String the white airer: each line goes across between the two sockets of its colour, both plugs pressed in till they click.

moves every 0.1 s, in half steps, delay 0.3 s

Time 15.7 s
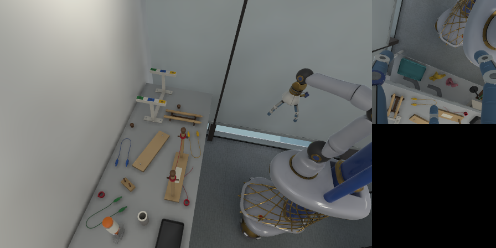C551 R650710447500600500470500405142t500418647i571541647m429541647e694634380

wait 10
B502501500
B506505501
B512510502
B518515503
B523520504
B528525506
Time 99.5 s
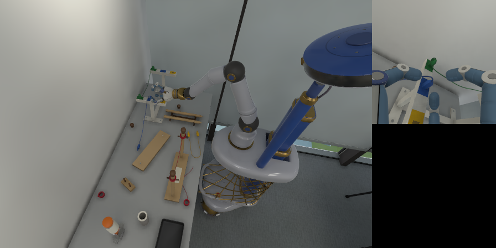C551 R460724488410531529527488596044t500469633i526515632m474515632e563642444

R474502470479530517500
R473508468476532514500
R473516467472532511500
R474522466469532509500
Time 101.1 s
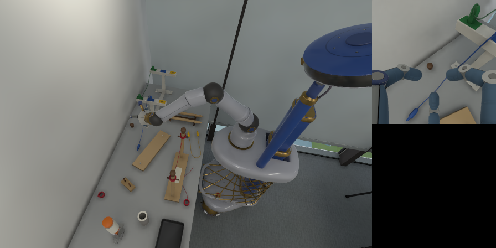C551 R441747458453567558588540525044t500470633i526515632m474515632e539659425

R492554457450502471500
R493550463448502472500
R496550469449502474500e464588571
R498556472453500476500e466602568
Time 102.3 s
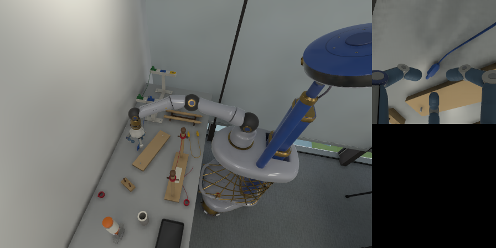C551 R438782435497599489600503496044t500470633i526515632m474515632e519703451

R500502500
R501520497
R503538496502500499500
R503540496
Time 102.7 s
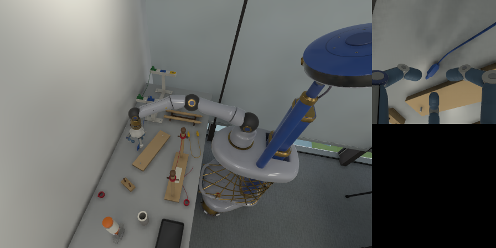C551 R438782435497599488600503496044t500470633i526515632m474515632e519703452

R502534499
R500522500
R500516500
R500508500
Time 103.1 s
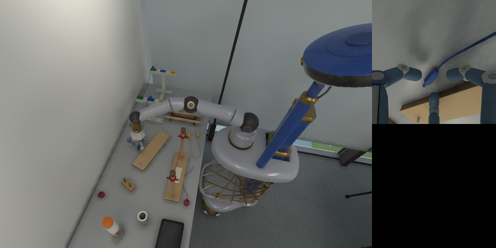C551 R438789434497599489600502497044t500470633i526515632m474515632e518706451

R500504500
hold
hold
Rt500501500i498499501m502499501
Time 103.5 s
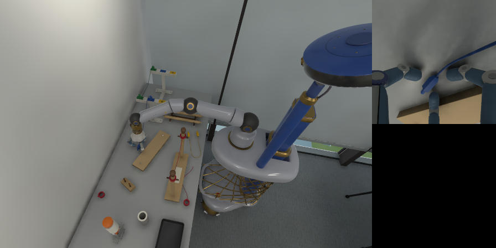C551 R438793435497599489600502496044t500470633i526515632m474515632e518708451

Rt500503500i496498501m504498501
Rt500505500m504498500
Rt500506500i496498500m505497500
Ri496498500m505497500
Rt500503500i496498500
Rt500503500i496498501m505497500
Rt500503500i496498501m505497500
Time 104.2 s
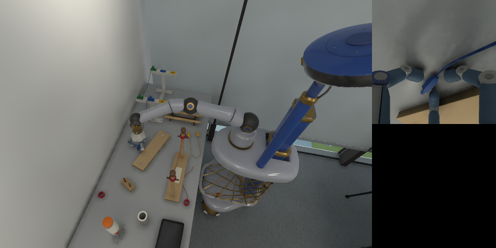C551 R438793435497599489600502497035t500474633i522513632m478513633e518709451

Rt500503500i496498500m505497499
Rt500504500i496497500m505497500
Rt500504500i496497500m505497500
Rt500499500i496497500m500500499
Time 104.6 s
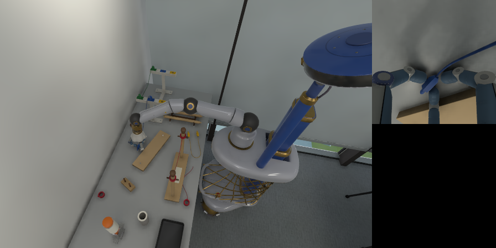C551 R438793435497599489600502497025t500478633i517510633m483509633e518709451

Rt500501499i498499499m502498498
Rt500505496i494497495m507495494
Rt500509495i491494492m511493493
Rt500507496i493495494m507495495
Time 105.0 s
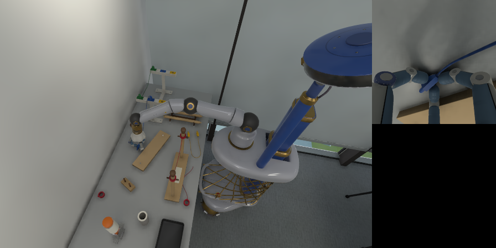C551 R438793435497599489600503497018t500481633i514508633m487508633e518708451

Ri496496497m504495497
Rt500507496i498495498
Rm501494498
hold
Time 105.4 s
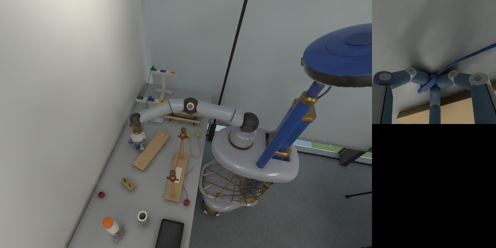C551 R438793435497599489600502497012t500481632i510508630m492507630e518709451

hold
hold
hold
Rt500508496i499494498m500493498
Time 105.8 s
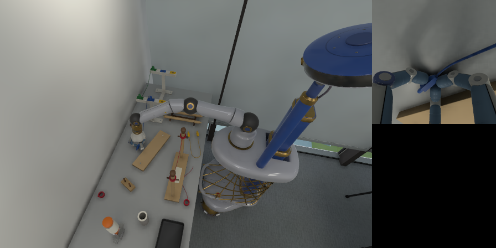C551 R438793435497599489600502497012t500481632i509508630m492507631e518709451

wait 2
R502482504503498501500t500506496i501494499m499494498
R504460507504498503500
R511432517508498507500i501495499m498494499
R515412531512498512500m499495499
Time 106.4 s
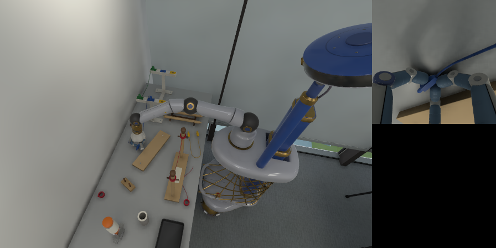C551 R438792435497599489600502497012t500481632i510508631m492507631e518709451

R521398543520496517500
R525396552526494521500t500507496m500495498
R526400558529492524500i499495498
R525400561532490524500m501494497
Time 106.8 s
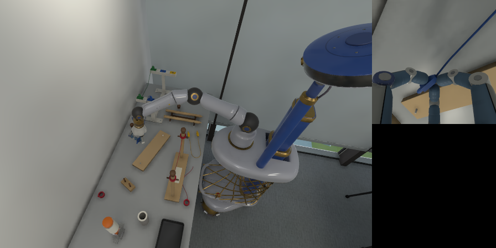C551 R440776440490599497599510499013t500481632i511507631m490506632e522694456

R524400562534488524500t500508496m502494497
R522400563536488524500t500507496
R520404564536486524500m501494497
R518404565538484524500
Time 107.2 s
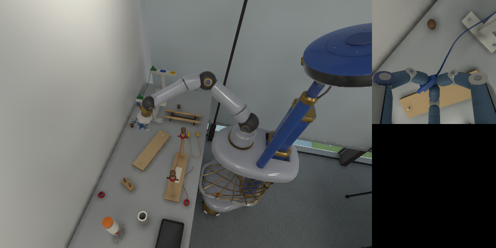C551 R445754454471594518596528510013t500481632i511507631m490506632e536669459

R517404567538484524500
R515406571537484522500
R515408575536482520500
R514412580536480518500
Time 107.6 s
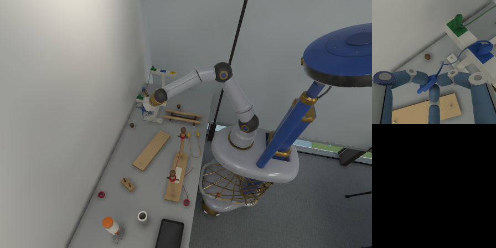C551 R449732469451578538587539530013t500481632i511507631m490506632e552652455

R516420588534478515500
R515428595529478510500
R517436603524478508500
R520446604521476506500
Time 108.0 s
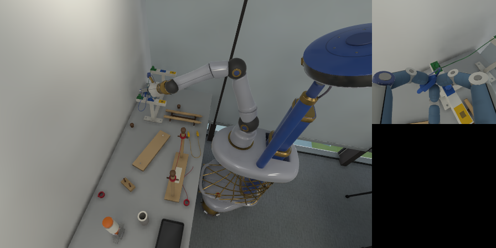C551 R452711486435558549575540553013t500481632i511507631m490506632e566643450

R520456599517478503500
R518468591512482503500
R515476582510484502500
R516484579510486502500
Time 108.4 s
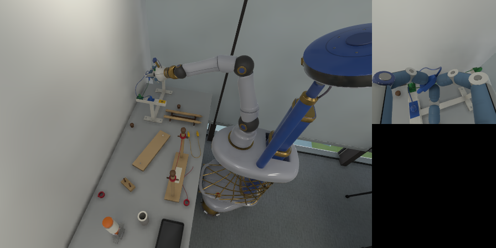C551 R456698508424546545562532572013t500481632i511507631m490506632e574640452

R519490589512484501500
R526496608514482502500
R531508618519482502500
R533522617521482501500
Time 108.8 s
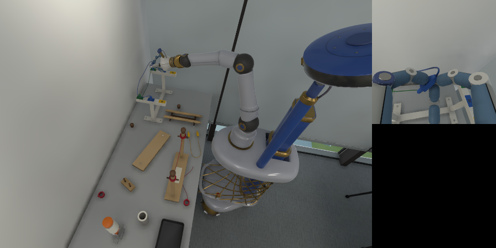C551 R460694526418542539552526581013t500481632i511507631m490506632e576641458

R534540610522482500500
R533558600527480500500
R528578584530478498500
R520594568530476497500
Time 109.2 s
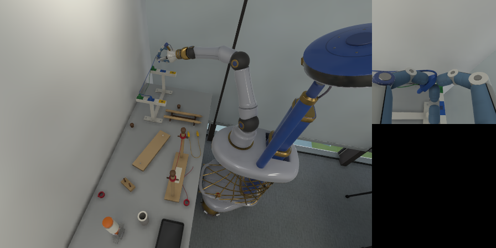C551 R467697551413538533540514591013t500481632i511507631m490506632e576648473

R506598548529476495500
R492594533524478495500
R480570519515484495500
R478542509507494496500
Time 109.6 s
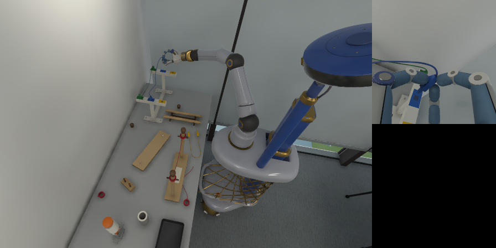C551 R472716568409534525523493597013t500481632i511507631m490506632e576662491

R486518503
R496504502501500502500
hold
hold
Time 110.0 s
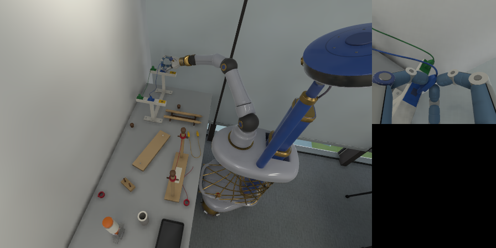C551 R468729571408535519513482597013t500481632i511507631m490506632e572676500

hold
hold
hold
hold
